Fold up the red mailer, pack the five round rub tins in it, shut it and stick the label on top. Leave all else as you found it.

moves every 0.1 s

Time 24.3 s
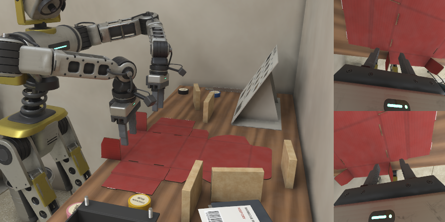C520 R473610475503599512472513405055e409541435 L493610542496599487472486405055e480540618

R545518473498500500500e528511517 L552517498e505512481
R545519474 L552519498501500499500e505513477
R545519474498500500500 L552519498e504515475
R541520476 L547519497501500499500
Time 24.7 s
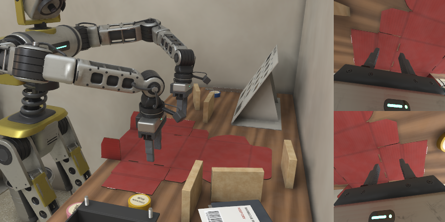C520 R492618464502599510472511405055e422547444 L515618541497599489472488405055e482546609

R537520479 L543519497
R529522483499500499500 L533522497501500499500
R518528491 L520527497
R508526497 L508525498
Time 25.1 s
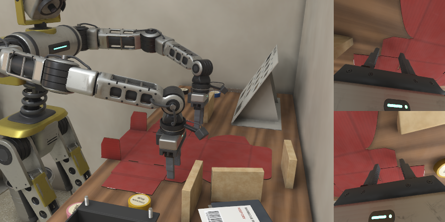C520 R504627457503599510472510404055e433557456 L529627540497599490472490405055e483555597

R502515500 L502514499
hold
L500501499500500499500
hold
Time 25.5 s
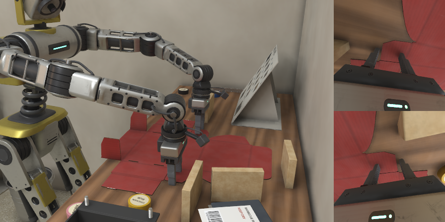C520 R505631457503600509472509404055e433559457 L530631540498599490472490405055e482557596

hold
R501501504 L500500496
R502500507 L499500492
R503500509500500500500 L498500491
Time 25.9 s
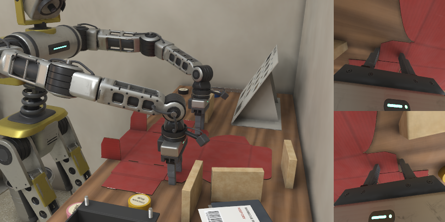C520 R505631458503600509472509404056e433559458 L529631539498600490471490405055e482558594

R503500508 L498499494
R502498506 L498498494
R502496506 L498495494
R502493506 L497493494
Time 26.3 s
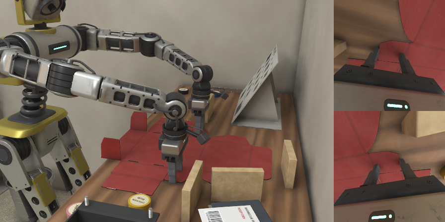C520 R505630459503600507472508404057e434559458 L529630538498600492472491404057e482557593

R502492506 L497491494
R502490507 L497490494
R502489507 L497489493
R502488508503500499500 L497488492
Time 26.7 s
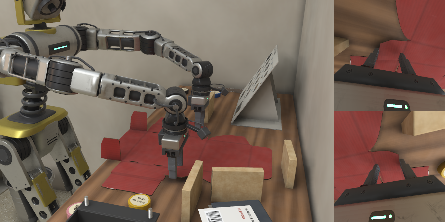C520 R506626459503600507472508404057e434557457 L529626538499600492472492404056e482555594

R502487509504500499500e499491498 L497487491497500501500
R502487506503500499500 L498486493497500501500
R503486506502500499500 L498486494497500501500
R503486509502500500500 L497486492497500501500
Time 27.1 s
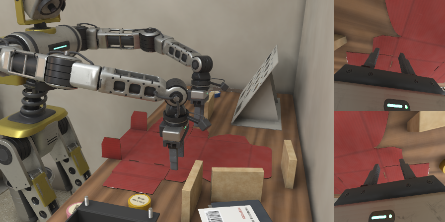C520 R507621463504599511472512405055e433553457 L528621534497599488472488405055e482553594

R503485511503500500500 L497486489497500501500e499492496
R503486513503500499500 L496486487497500501500e499491495
R504488514502500499500 L496488485
R505490516 L495490484499500500500
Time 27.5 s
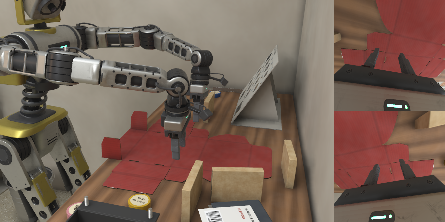C520 R508615468505599515472516405055e434551458 L526615529496599484472484405055e482550592

R505492515501500500511 L495492485500500500511
R501494501500500500500 L500493499
R495497485498500500510 L505496515501500500519
R492504475 L508505525
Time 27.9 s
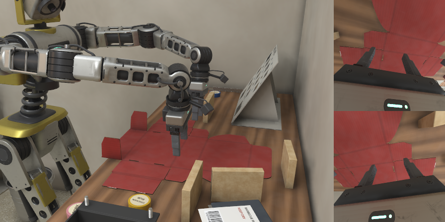C520 R508612469505599514472515405076e434550458 L526612528496599485472484405076e482549591

R492513474 L507515526501500500500
R495525481499500501500 L506526519502500499500
R497532490 L504531510
R500532499e505514507 L500531501501500500500e500513494
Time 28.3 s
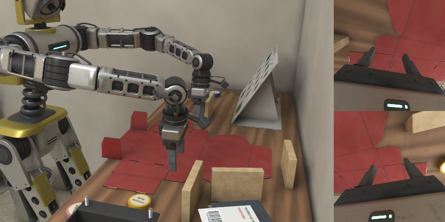C520 R506622461504599513472513405076e433555456 L529621536497599487472486405076e483553596

R502525505499500500497 L498525494
R503512510500500500500 L497512490
R503501511502500499495 L497501489498500500492
R503491510503500499500 L497491490496500501500
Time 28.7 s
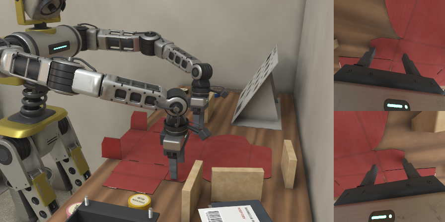C520 R507628464504599514472514405068e434558458 L528628533497599486472485405068e482556593

R503487509504500499494 L497487491496500501494
R503485510505500498500 L498485491495500501500
R503486511507500498493 L496485489493500502493
R503486511508500498500 L496485489492500503500
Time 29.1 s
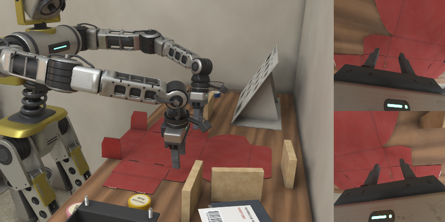C520 R508622468507598521473522406055e434556457 L526622529495597478472477407055e482555594

R503486511509500498500 L497486489492500503500
R504486512509500497500 L497487488491500503500
R504488513509500497500 L496488487491500502500
R505493517508500497500 L495493484492500502500
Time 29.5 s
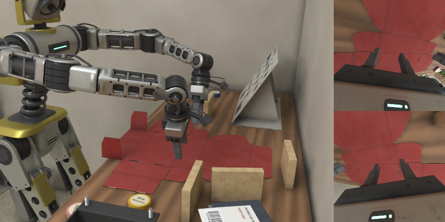C520 R510616473510594533474535410055e433555456 L525616524491594466473465410055e483555596

R505499519507500498491 L494499481493500502491
R505506519505500499500 L494506481495500502500
R506510517503500499500 L495510483497500501500e498506489
R505514516 L495514484e497506487
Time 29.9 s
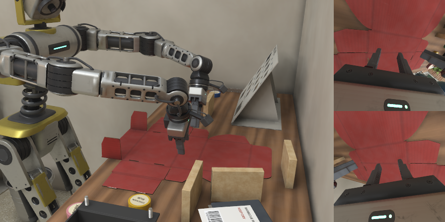C520 R512618481512591541475542413046e434558458 L522617516489590459474457413046e482558593

R504517514 L496517485e496508485
R503519510 L497519489e497510486
R502519507 L498518493
R501512503 L500511497
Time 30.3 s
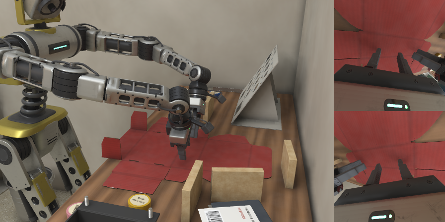C520 R513625486512590541475543413046e436562462 L521625511488590459474457413046e481561587

L500504499
hold
R500496498 L500497502
R497482489496500501500 L504483511504500499500
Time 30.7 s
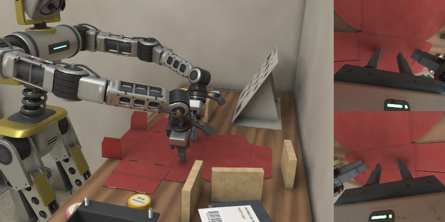C520 R513626486512590541475543413046e436563462 L521626511489590459474457413046e481562587

R494469478491500503509e498473491 L507469522509500497509
R491469473488500504500 L508468528512500496500
R491476473487500504500 L507477528513500496500
R493477476486500504500 L507477524514500497500
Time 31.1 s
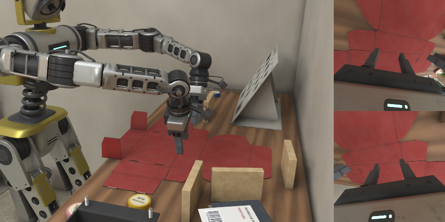C520 R510614476508596526473527408055e434552458 L524614521494596473473472408055e482552591

R495474481487500504500 L505474518513500497500e498476494
R497482490492500503500 L503481510508500498500
R499493497
R500501500 L500501501501500500500
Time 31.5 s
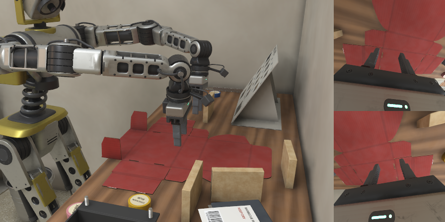C520 R509607471504599514472515405055e435547459 L526607527496599485472485405055e481546590

hold
hold
R495514484498500500500 L505513517501500500500
R491528469496500501500 L510528533503500499500
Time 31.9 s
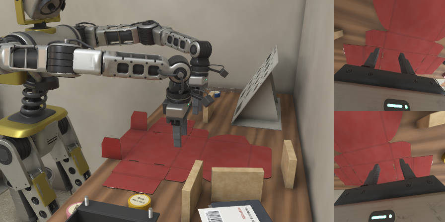C520 R508609468505599513472513405055e434547458 L526608529497599486472486405055e482546592

R491539468497500502500 L512538536504500499500
R494541477498500501500 L508540527503500499500
R496539487498500500500 L505540516
R499533496 L501535504e499517497
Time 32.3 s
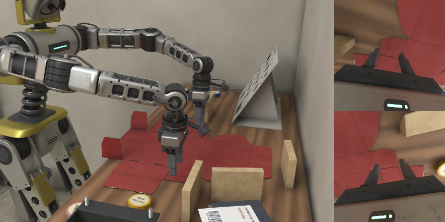C520 R505626458503600509472509405055e433556457 L530625541498599490472490405055e483555598

R501519504 L499520496e499508492
R502506507 L498506493
R503499507 L498499492
R502500507 L498500493
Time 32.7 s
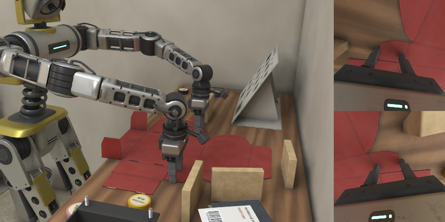C520 R506631459503600508472509404056e434559458 L529630539498600491472491404056e482557595

R502500507 L498500493
hold
hold
R502498507 L497498494
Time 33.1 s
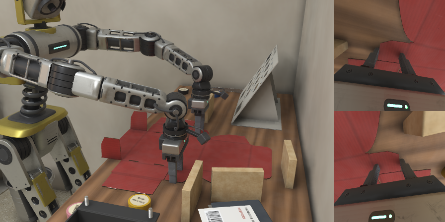C520 R506631459503600507471507404057e434559459 L529631539498600492472492404056e482557594

R502497507 L497497494
R502496507 L497496494
R502495508 L498494493
R502493508 L497493493
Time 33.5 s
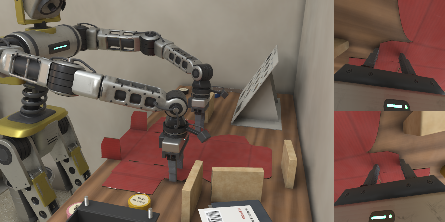C520 R506629460503600507471507404057e434558459 L530629539499600492472492404057e482556594

R502492508 L497492493
R502491509 L497491492
R501490503e500493499 L499490498
R501489503503500499500e501491498 L499488497498500501500
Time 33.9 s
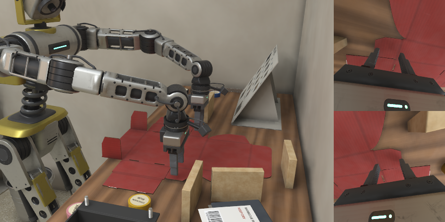C520 R507625462503600509472509404055e434556458 L528625537498599490472490405055e482555594

R501488503504500499500 L499487497496500501500
R501487504505500499500 L499487495494500502500
R502486506507500498500 L498487494493500502500
R502487508507500498500 L498488493494500502500
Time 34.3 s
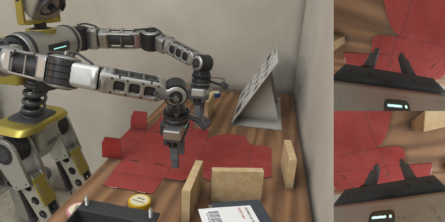C520 R507620464506598517472518406055e433554457 L528620534496598482472481406055e483553597

R502488509506500498500 L497487490494500502500
R503488512505500499500 L496487488495500502500
R504488514504500499500 L496488487497500501500
R505489516 L495490485
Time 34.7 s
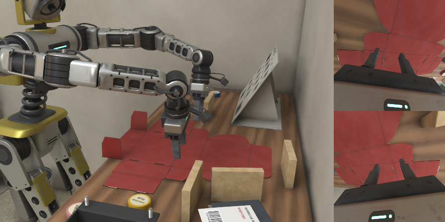C520 R509615470507597524473525407055e433552456 L526615529494597476473475407055e483552597

R504491514500500500511 L496491486500500500511e498493490
R501492501496500501500 L500492498503500499500e498490495
R496495485493500502510 L505495514506500498510
R493504476493500502500 L507504524507500498500
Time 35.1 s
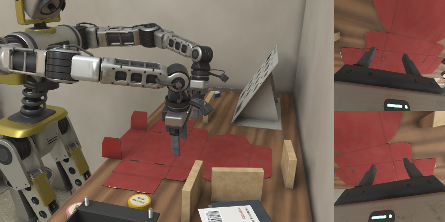C520 R508612468506598517472518406076e434550458 L527612531495598481472481406076e482549594

R492514474495500502500 L508514526506500498500
R494526481496500501500 L506526519504500499500
R497532490497500501500 L503532510503500499500
R500532499 L500532501
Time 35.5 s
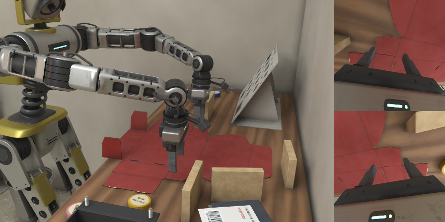C520 R506623461504599512472513405076e433554456 L529623537497599487472487405076e483553597

R502526505 L499526494
R503513510501500499500 L497513490499500500500
R503501511502500499492 L496501489498500501492
R503491511503500499500e501493501 L497491490497500501500
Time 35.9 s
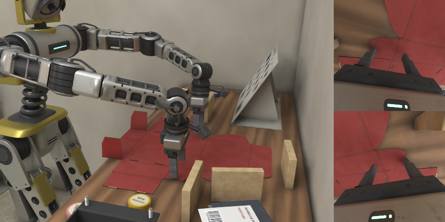C520 R507627465504599514472515405068e434558459 L527627533496599485472485405068e482557594

R503487509504500499486 L497487491496500501488e501492500
R503485510505500498500 L497485490494500501500
R503485511507500498493 L497485489493500502493
R504486511508500498500 L497485489492500503500
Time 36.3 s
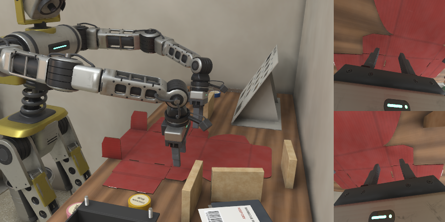C520 R509621470507597523473524407055e434555458 L526621529494597477473476407055e482554595

R504486511509500498500 L497486489491500503500
R503487512509500497500 L496487488491500502500
R503488513509500497500 L496488487491500502500
R504493516508500498500 L495492484492500503500
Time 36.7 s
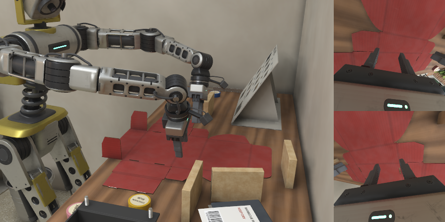C520 R510616475511593535474536411055e433555456 L525615524491593464474463411055e483554597

R505499519507500498491 L494499482493500503491
R506506519505500498500 L494506481495500502500
R506510517503500499500 L495510482497500500500
R505514516 L496514484
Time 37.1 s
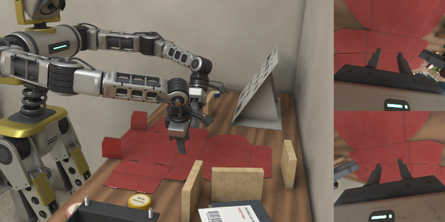C520 R513619483512590541475543413046e434558458 L522618516489590459474457413046e482557594

R504517515 L496517486
R503519511 L497519489
R502518506 L498518493
R501511503 L500511496
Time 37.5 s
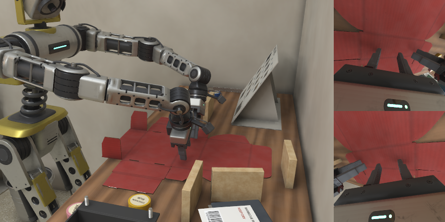C520 R514626487512591541475542413046e436562463 L521626512489590459474457413046e481562588

hold
L500500500
R500497498 L500497502
R497483488496500501500 L504483512504500499500e504484506
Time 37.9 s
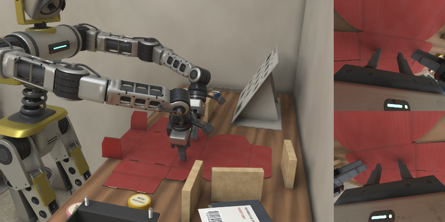C520 R514625486512591540475542413046e436563463 L521625512489591459474458413046e481562588

R494469478491500503509e497473490 L507469522509500498509e504472509
R491469473488500504500 L507469528512500497500e504470509
R491476473487500504500 L507477528513500496500e502478506
R493477476486500504500 L507477524514500496500e500480500
